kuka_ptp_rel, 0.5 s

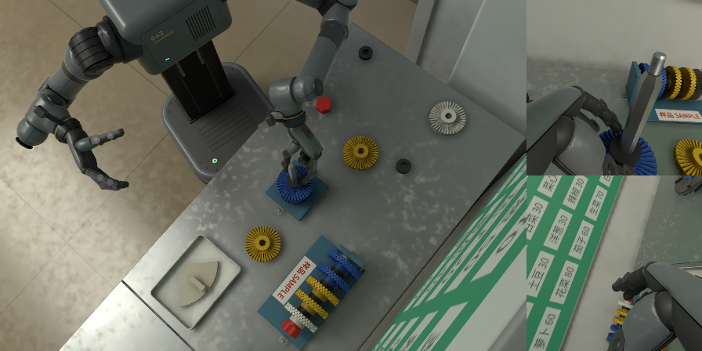R joints -26 33 60 143 -88 60 -88, 380 -307 390, 64 77 6, 74 -59 -34, 96, tips 17 -13 122, 29 106 124, 6 107 125, -18 107 121. L joints 33 47 -31 117 -148 70 -81, 569 38 124, 26 -62 -73, -87 -48 9, 27, tips 18 -17 124, 26 -76 125, 6 -45 64, -14 -43 56. Torso joints 580. Base. Camera 978 -137 1534, -31 7 -95, 55 82 -12

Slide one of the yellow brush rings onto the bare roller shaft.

R: PTP_REL {A1 0.05, A2 0.08, A3 -0.20, A4 -0.16, A5 -0.12, A6 -0.07, A7 -0.04}
L: PTP_REL {A1 -11.88, A2 10.60, A3 10.86, A4 8.25, A5 -0.42, A6 2.95, A7 8.16}
L: GRIP(37.1)
L: SET_thumb({thumb_x -0.2, thumb_y 2.8, thumb_z 0.0})
L: SET_index({index_x 0.6, index_y -4.6, index_z 0.0})
L: SET_middle({middle_x 0.0, middle_y 0.7, middle_z 8.5})
L: SET_ring({ring_x 0.1, ring_y 1.5, ring_z 7.2})
